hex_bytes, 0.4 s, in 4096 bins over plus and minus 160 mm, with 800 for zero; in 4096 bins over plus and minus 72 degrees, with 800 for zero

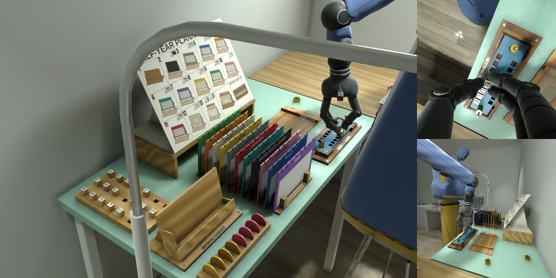R 430 775 1246, 15 99 -3, -95 15 28, 6, tips 0 -16 176, 15 12 177, -15 14 178. Base. Camera 856, 0 56 83, 100 0 0

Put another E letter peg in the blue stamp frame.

7F980884D7FB806840FFF800800800800800800800800800800800800
